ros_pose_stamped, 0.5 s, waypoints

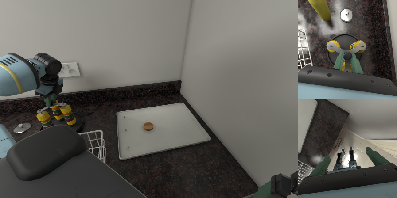R 257 -111 289, 21 0 -98, 0 -100 0, 110. L 238 746 178, -16 32 -93, 89 45 0, 23. Base. Head 35 34. Camera 77 51 554, 68 47 -56, 57 -82 0
right_pose: {position: {x: 0.2573, y: -0.1111, z: 0.2890}, orientation: {x: 0.995, y: 0.000, z: 0.104, w: 0.000}}
right_gripper: {position: 0.1100}
left_pose: {position: {x: 0.2381, y: 0.7463, z: 0.1777}, orientation: {x: -0.517, y: -0.836, z: -0.096, w: 0.156}}
left_gripper: {position: 0.0225}
base: {forward: 0.0000, left: 0.0000, turn_left: 0.000}
head: {pan: 0.609, tilt: 0.595}

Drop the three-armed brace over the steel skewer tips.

left_pose: {position: {x: 0.2381, y: 0.7464, z: 0.1613}, orientation: {x: -0.518, y: -0.836, z: -0.096, w: 0.155}}
left_gripper: {position: 0.0001}
base: {forward: 0.0000, left: -0.0001, turn_left: 0.000}
head: {pan: 0.608, tilt: 0.595}
